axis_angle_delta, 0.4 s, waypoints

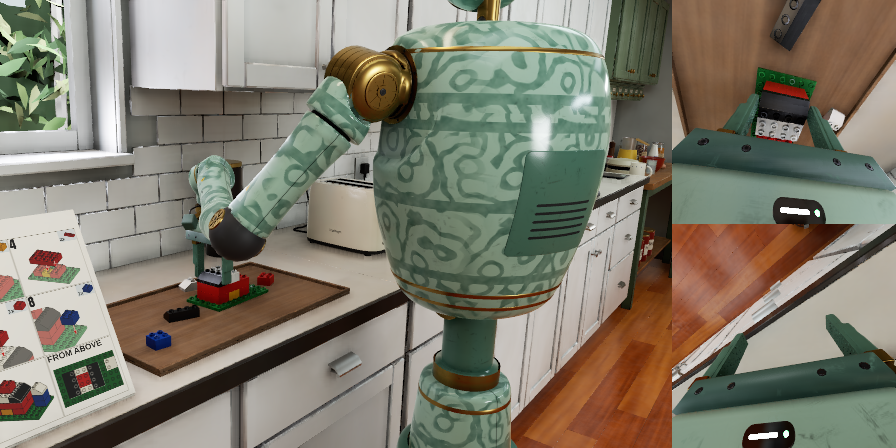R 436 -366 986, 0 0 -100, 0 100 0, 110. L 396 368 980, 1 0 -100, 89 45 1, 68. Base. Camera -778 763 1374, 84 -50 -22, -50 -86 4

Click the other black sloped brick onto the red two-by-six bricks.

right position: -0.1 0.0 0.0
left position: 0.0 0.0 0.4; rotation: -0.14 0.99 0.09 0.5; gripper: 7.5
base: 0.0 0.0 0.0
